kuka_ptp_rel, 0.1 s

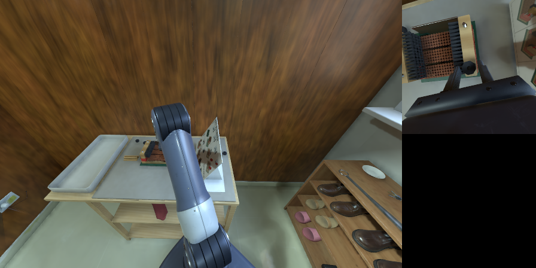R joints 21 45 84 -19 28 -145, 583 -243 931, 34 -30 -89, -66 -75 0, 42. Torso joints 527. Base. Camera 1 89 1566, 54 -58 -61, -73 -68 0

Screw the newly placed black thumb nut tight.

PTP_REL {A1 0.10, A2 0.22, A3 -0.85, A4 1.42, A5 1.53, A6 -1.51}
GRIP(43.1)
